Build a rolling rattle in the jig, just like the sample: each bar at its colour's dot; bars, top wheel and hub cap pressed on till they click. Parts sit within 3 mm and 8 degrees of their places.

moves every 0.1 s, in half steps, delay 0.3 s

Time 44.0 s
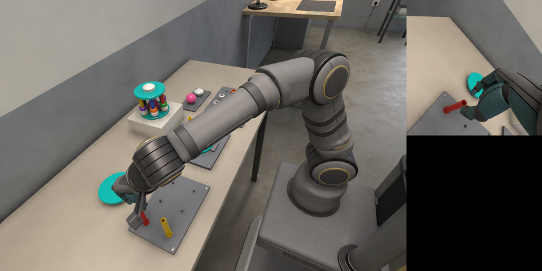C543 R451611314500600500411500545015t513520604i513558606m505536562e544553342

R501544502t500506499i500493498m500500498
R501528502t500503500i500495500m500501500
R499516503t500503500m500500501
Rt500502501i500498501
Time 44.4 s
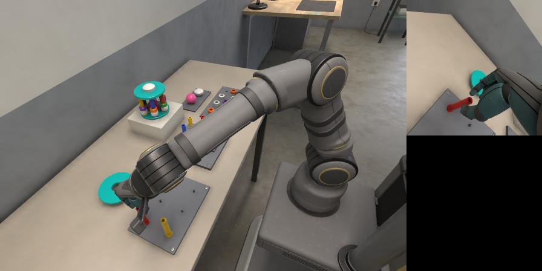C543 R451617314500600500411500545012t513521604i513556605m505536562e543553342

Rt499503500i500497500m500500501
Rt499504500
Rt500502499i501496499
Rt501506498i501493498m500500498
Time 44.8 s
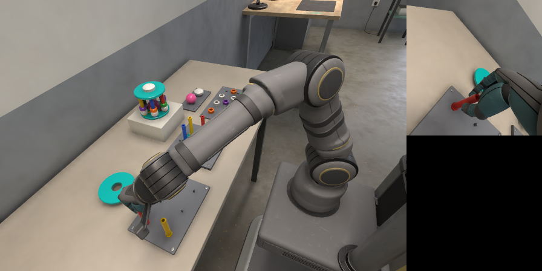C543 R451620314500600500411500545006t513525604i513552605m505536562e542553341

Rt501507498i501492497m500500497
R502486504i501493498
R502460504t500504499i500496499m500500497
R509442520t500503500i500498500
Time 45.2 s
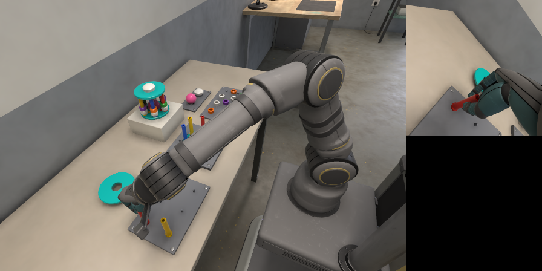C543 R451620314500600500411500545003t513527604i514549605m505536562e542553341

R523440547501500502500m500500497
R538454579
R550472605501500502500t501505499i501495499m500500499
R555484618
